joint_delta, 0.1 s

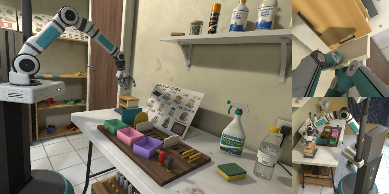R joints -41 30 94 5 39 -91, 536 440 938, 20 25 -95, -63 77 7, 7, tips 0 -11 147, -20 7 93, 7 9 147, -7 10 148, -76 -25 147. Torso joints 611. Base. Camera 730 -898 1153, -1 98 -20, 99 3 10

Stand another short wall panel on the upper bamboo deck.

R494500515476472524493t500506497i500500501m497496498r503496498l499500500 B500500500
